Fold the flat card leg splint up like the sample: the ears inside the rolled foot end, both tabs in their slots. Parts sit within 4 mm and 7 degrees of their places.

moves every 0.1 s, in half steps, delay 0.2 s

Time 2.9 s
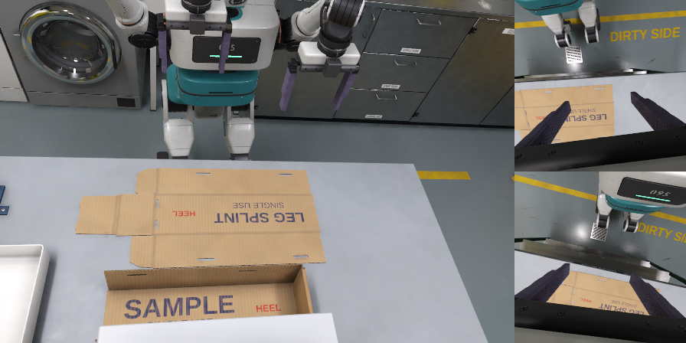C552 R488663446500600500598500518128e426620481 L562666428500600500598500518128e582623496

hold
B505500497
B518500490
B533499481
B545499475
B549499472
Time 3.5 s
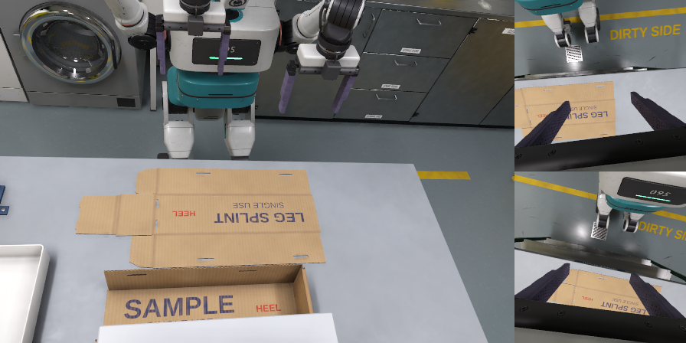C552 R487662442500600500599500516128e426620479 L560665423500600499599500516128e582623492

B545499474
B534499481
B518500490
hold
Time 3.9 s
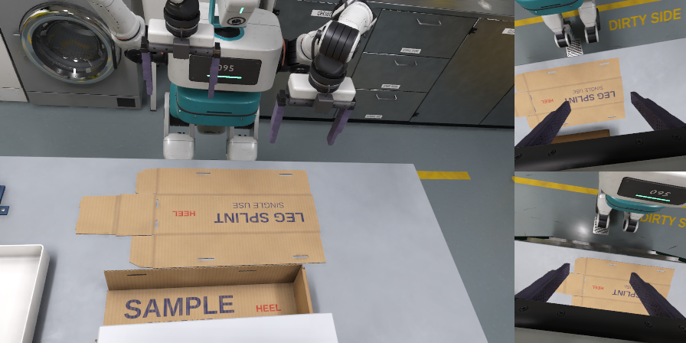C552 R482663422500600500600500508128e424620465 L554666398500600500600500508128e581623466

hold
hold
hold
hold
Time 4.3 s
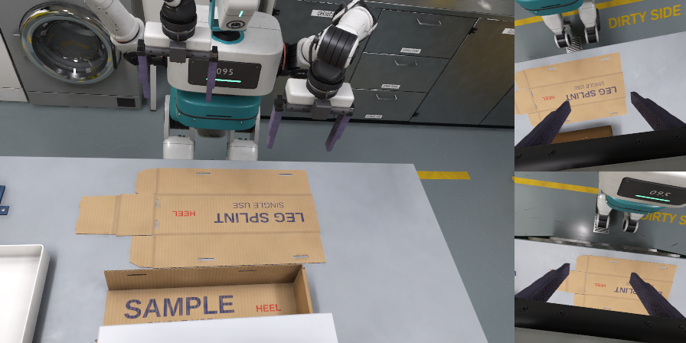C552 R481663421500600500600500507128e424620462 L553666395500600500600500507128e581623460

hold
R507506497503512497460 L488506491503486503500
R511514494506526493460 L476514480507472506500e487522464
R516524491508538492460 L468524470508460508500e488536450
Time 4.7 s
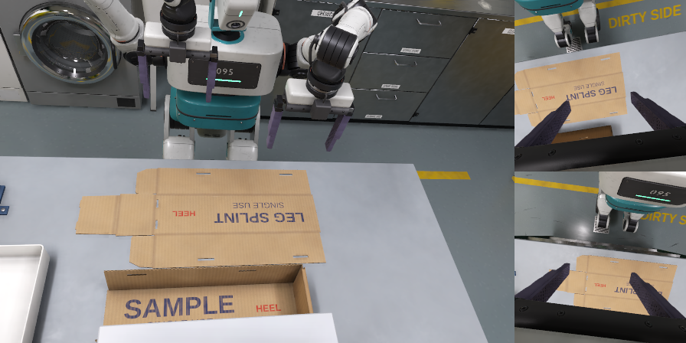C552 R482663421500600500600500506128e424620462 L552666395500600500600500509128e581623460

R521534490508544490500e490514481 L463534465510452510500e482538451
R525546489511550488473e481520475 L456546459512446511500
R525558487511556486500e474524472 L449556454512440513500
R527568488511560486500e468532470 L445566451513436513500e486548454
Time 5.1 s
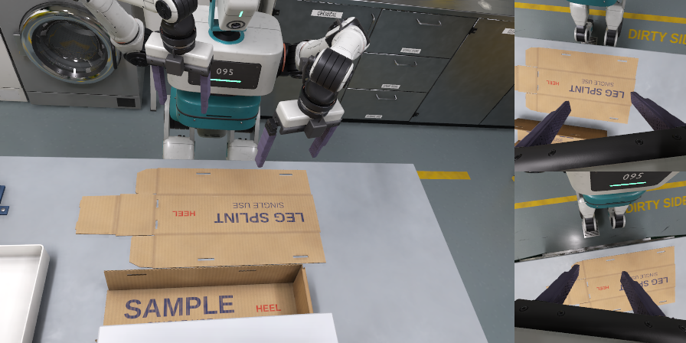C552 R486669419508600505597493476082e423621460 L545672388492599506591505540128e577630451

R530574486514562485500e467532474 L446572449513434513500e490552455
R530582484514564485500e473526484 L444582447513432513500e496554460
R530586484512564484500e473528484 L444584449513432515500
R528588484511560486500e473530482 L447582451513436515500
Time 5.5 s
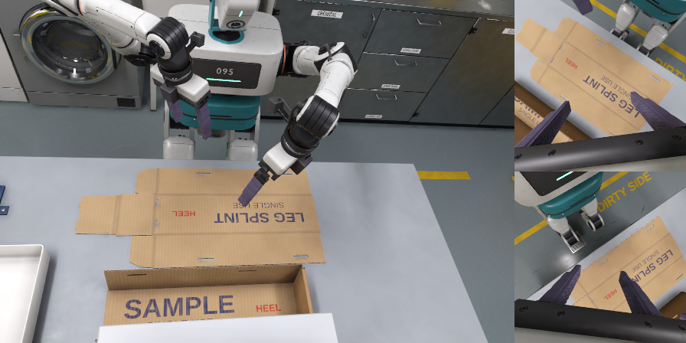C552 R491683416520598508579489439082e417627454 L534685379480598509566506575128e572640441

R526586483511558486500e481522485 L451580452512440513500e504546474
R524582485511552486500e487518487 L457576456510446510500
R521574486509546488500e487524483 L464568461508454510500
R517562489508538492500e491520484 L470556469507462508500
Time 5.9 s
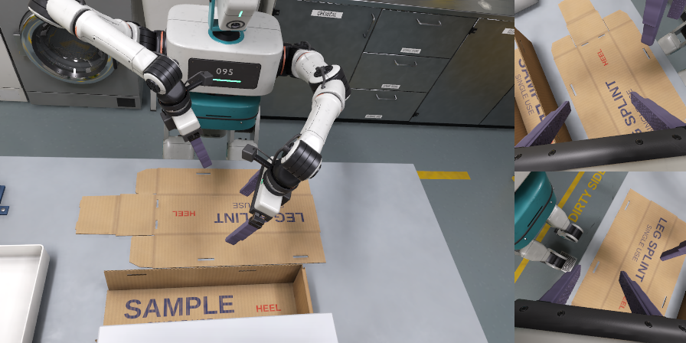C552 R498704412535594504537490408082e412632450 L521705367465594505517500599128e571651433

R512548492506530493500 L477544476505470507500
R507526495503516497500 L487524487501484504500
R502508498500504498500
L500498498500500500500
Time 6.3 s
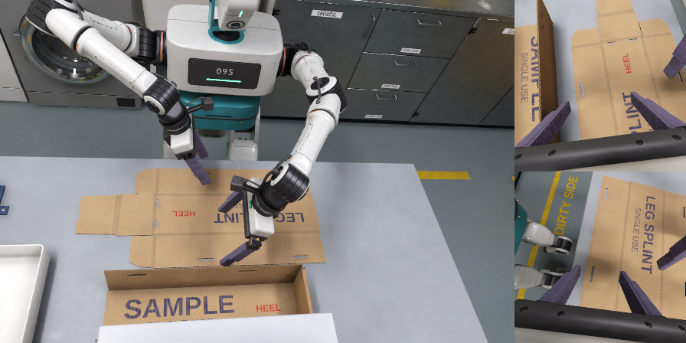C552 R502717410541591499511494401082e411636447 L515717361459591500490495599128e571658430

hold
hold
R500522498498500500500 L500524502
R501546496 L502546502498500500500
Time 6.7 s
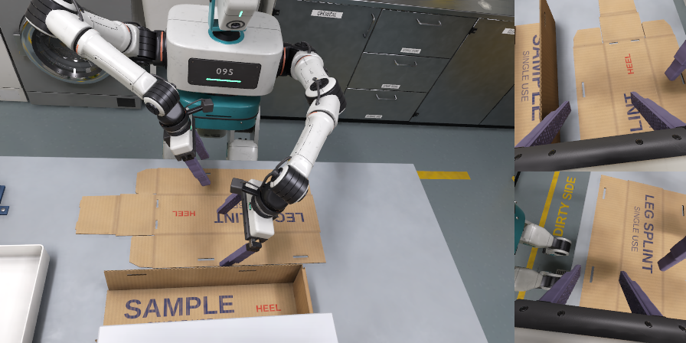C552 R502717410541591499510494401082e411636447 L515717360459591500490495599128e570659430

R501548496e499524477 L502546500
R501532496e496522481 L502530500
R499516494e500512490 L498516508
R499512485498500502500e506506493 L497512512
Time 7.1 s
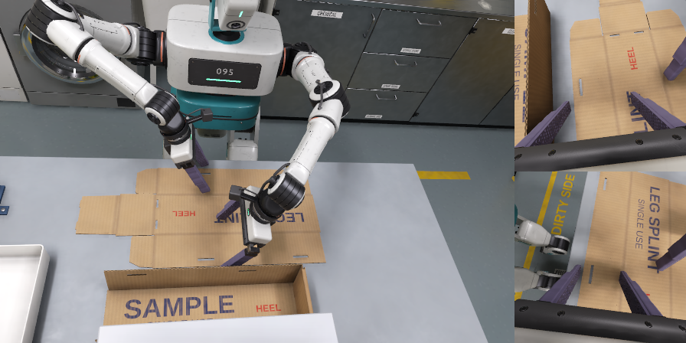C552 R502725409541591498510494401082e411639444 L515725361459591499490496599128e573660430

R501512478496500501500 L497520512500500500500
R501510467492500500500 L497530512
R503506460488500499500 L498534510500502498500
R503502451484502498500 L498536510
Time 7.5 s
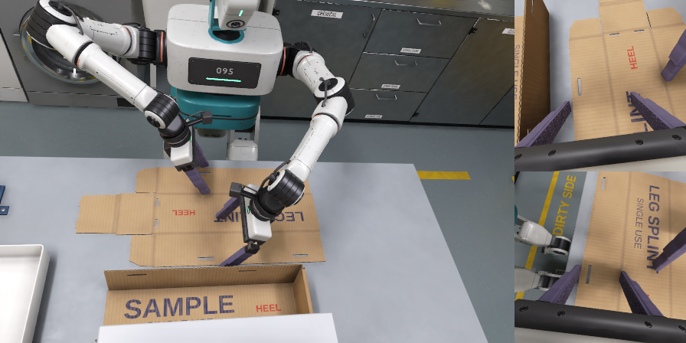C552 R502725409541591500511495401084e411641442 L515725362458591497489499599127e576659431

R504486456482502498500 L496536509
R504470456484502498507
R507454459
R508452453
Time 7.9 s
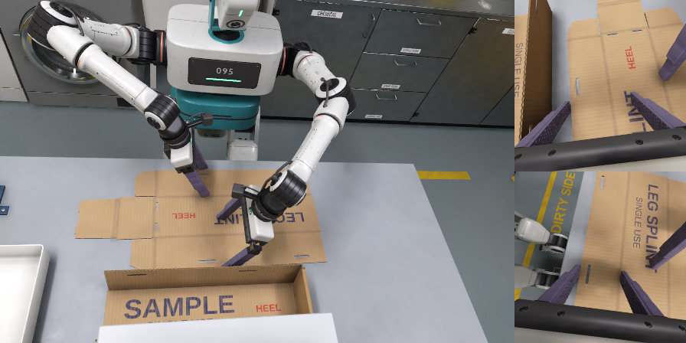C552 R502724406540592499512493401085e411642441 L516725361458591496487498599128e577659431

R509456449
R509462451
R506476483e491482521
R503492515e481478533
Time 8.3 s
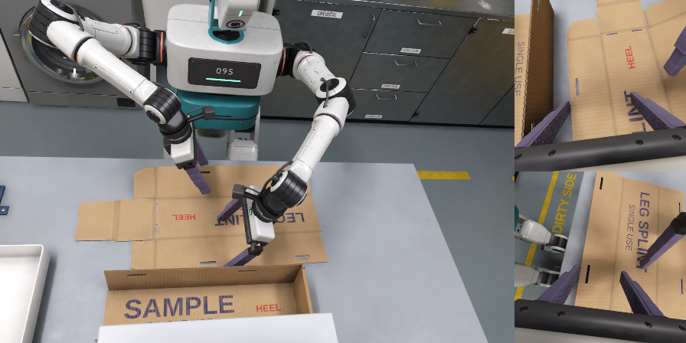C552 R502716404539592500513494401086e412641442 L516725360458591495487499599128e577659431

R497516540498502498500e483490521
R494532538508502500500
R496546518
R500550500
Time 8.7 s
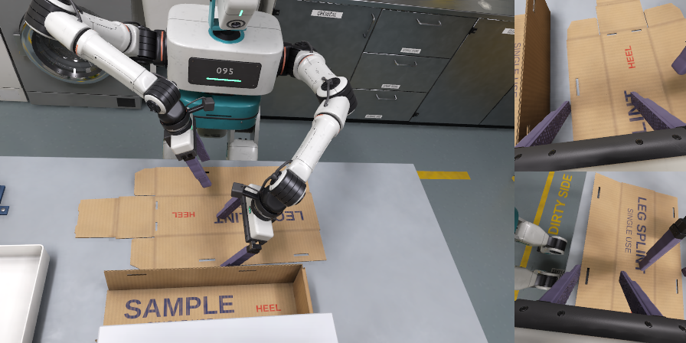C552 R502716408541591496510491401082e410638446 L516725362458591497488498599128e577658431

R502530480496498499500
R504500464490498500500
R502470462490500500500
R503448449
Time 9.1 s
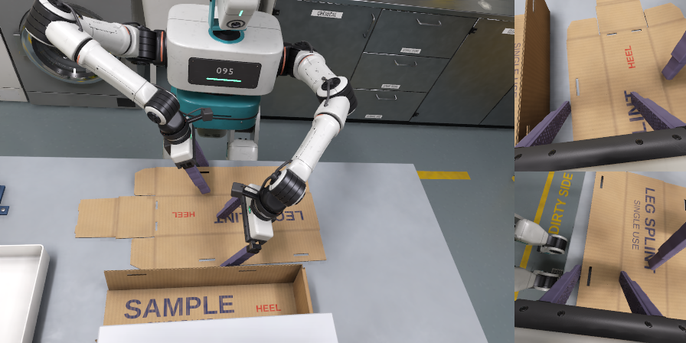C552 R502724408541591496511491401083e410640443 L516725362458591497488498599128e577658431

R504446435
R506456426497504497500e521498490
R510470418497506497507
R509490412496506499500
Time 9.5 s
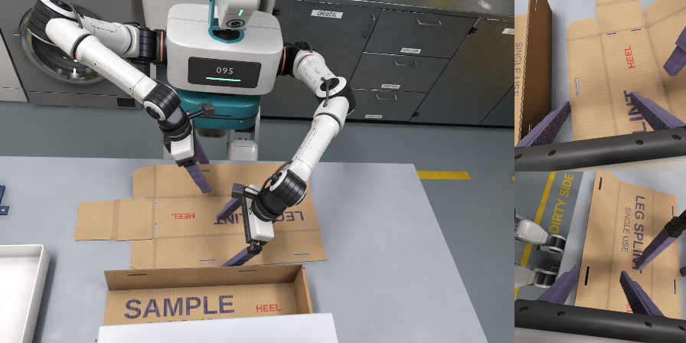C552 R502714402541591498513492401085e411640443 L516725361458591496487498599128e577659431

R507512424498506502500
R503524448504502501500
R501546469504502501500
R499566487502502500500
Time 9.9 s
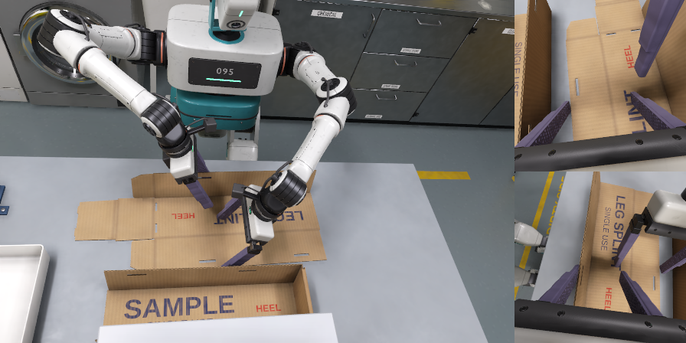C552 R504712390541591499511494401083e418642437 L516725361458591496487498599128e577658431

R499570494502502500500
R499564496504500501500e508520483
R499546494504500501500
R499530494
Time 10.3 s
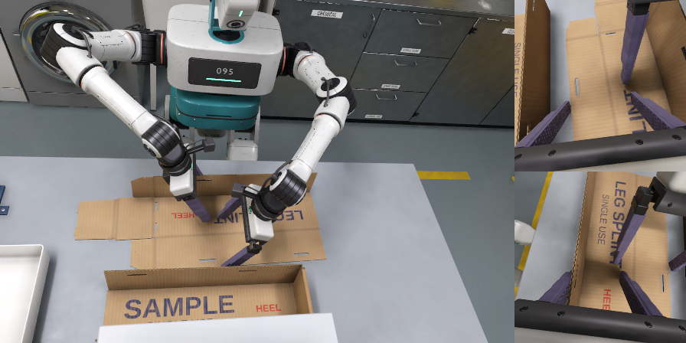C552 R504725387541591501510497401083e419648432 L516725362458591497488498599128e577658431

hold
hold
R498530491502496500500 L493520505507500497500
R496528489502492500500 L494508501511496498500
R495528485 L494504509512496501500
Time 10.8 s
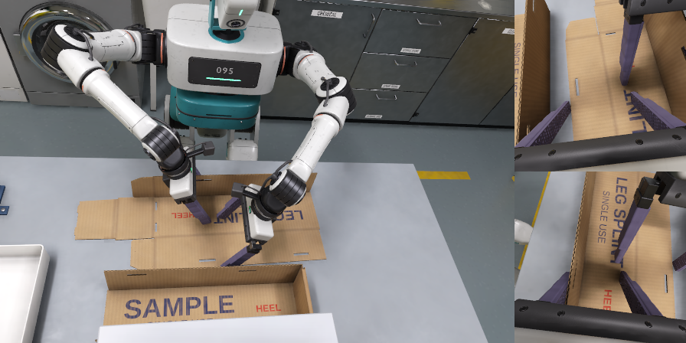C552 R504726387541591502511497401082e420649431 L516725362458591497488498599128e577659431

R496528483 L496504520510500502500
R496528483 L494502529512502501500
R496528481 L490498537516504501500
L487484538
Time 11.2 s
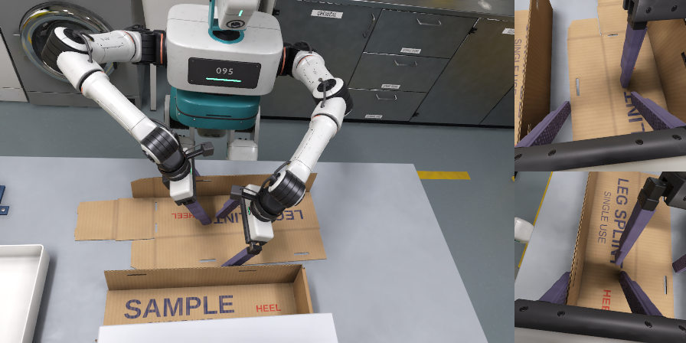C552 R504726386541591503514497401083e420650431 L516725362459591498484495599128e576659431

L486472538
L483468541
L484470546
L483474549
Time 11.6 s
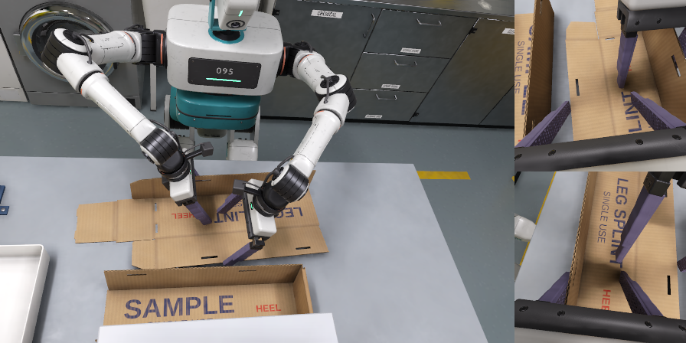C552 R504726386541591504516497401083e420650431 L516720363459591498484494599128e577656432

L484482544
R498528481 L489500512
R497528485 L495516476
R498528489 L496530462508504502500
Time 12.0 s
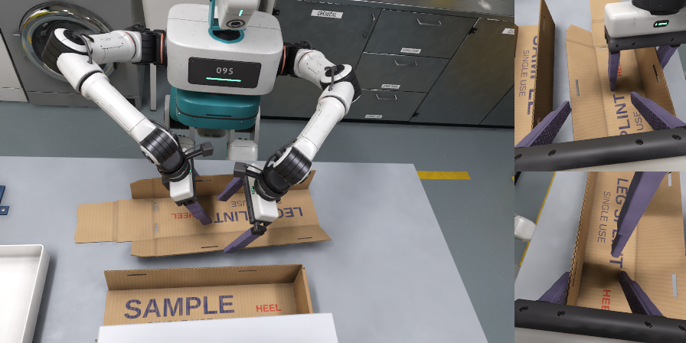C552 R504726386541591504516497401083e420650430 L516711367459591498484495599128e578651434

L504540462496500499500
R498528498 L505550479
L501552496
L498530516506500501500e516496503
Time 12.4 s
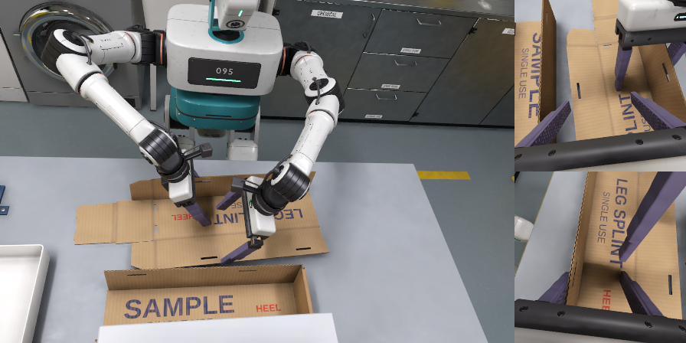C552 R504726385542591504515497401084e420650430 L515715362459591502486491599128e570660430

L497500530510500502500e513482507
L496470536510500502500
L494456546514502501500
L491442557524504501500
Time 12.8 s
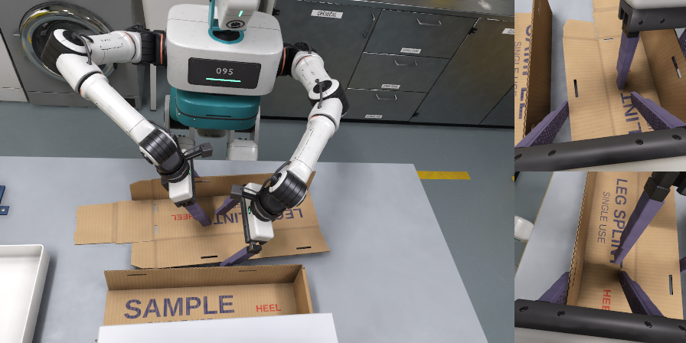C552 R504726385542591504515497401083e420650431 L515721363458591502485491598128e573659430

L489442561532504503500
L492466545526504502500
R497528495
L497504512
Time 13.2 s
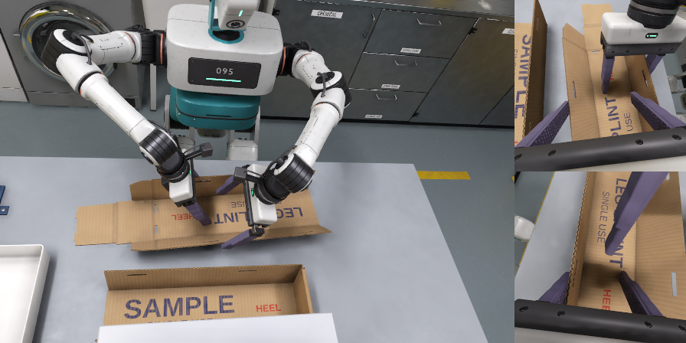C552 R504726386542591504516497401083e420650430 L514708371456589512485480597128e572655432

hold
hold
R497528495502498502500 L494496536504496499500
R497528495502494502500 L490488565504492499500
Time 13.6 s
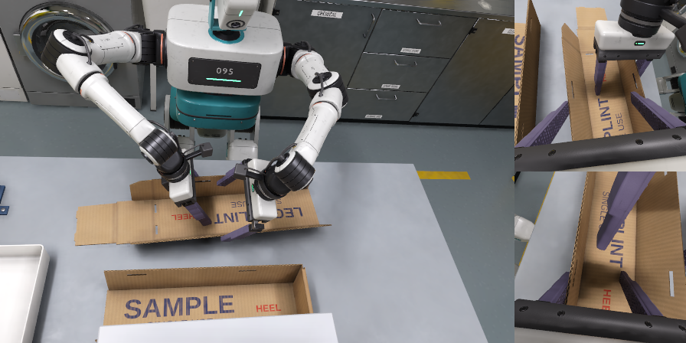C552 R504726386542591504516497401083e420650431 L514707373456589515486476596128e571656432

R495528497501492504500 L489492567498494500500e561438546
L492508543484498497500e547446547
L495522523475500494500
L498532510471500494500
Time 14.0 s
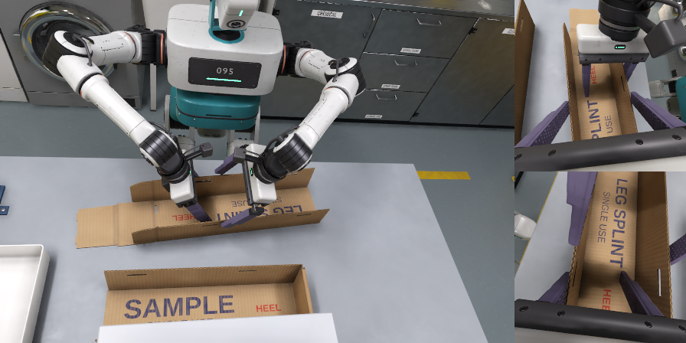C552 R504726386542591506519497402083e420651430 L513705382456589511481478596128e581646438

R488510499498500502540 L500552502479500493500
R480476508491500502540 L501574494493500496500
R459446507482500500540e455462545 L500582492
R439430499476500497540e434466559 L501576494
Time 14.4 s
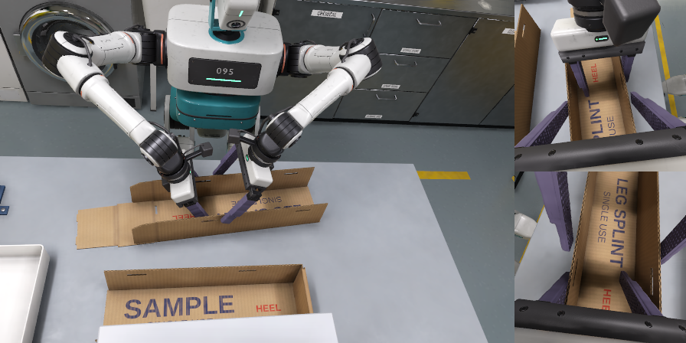C552 R504725386542591505519496402083e419651430 L512711384460591491480501598128e588639446

R419440486475500494540e423488561 L500556500
R411454474475498494520e422506556 L500532500
R411466466479500503500e443508545 L500512500500502500488
R413480458484504515500e472506523 L500504500
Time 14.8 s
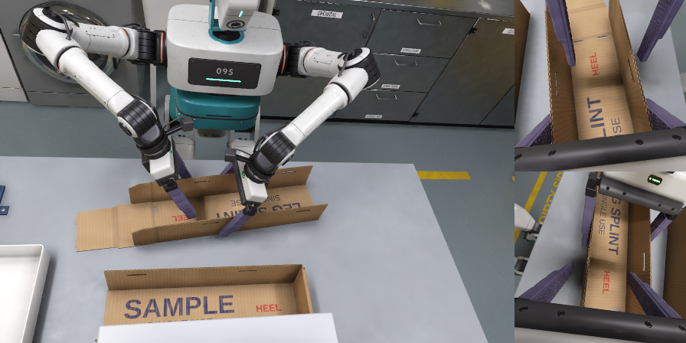C552 R491713385544589490519480404122e406646442 L512725383460591492480500598128e588643442

R416494455491506521500e487510505
R415498459496506518500
R432508463507506514500
R469520466522502511500 L500504500500500500494
